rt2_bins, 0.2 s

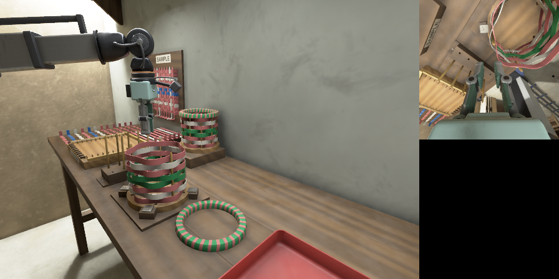R 646 -311 181, 0 0 -100, -72 -69 0, 20. Base. Camera 364 -893 327, 65 71 -28, 74 -67 0

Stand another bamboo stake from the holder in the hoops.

0 116 149 128 128 128 100 202 128 128 128
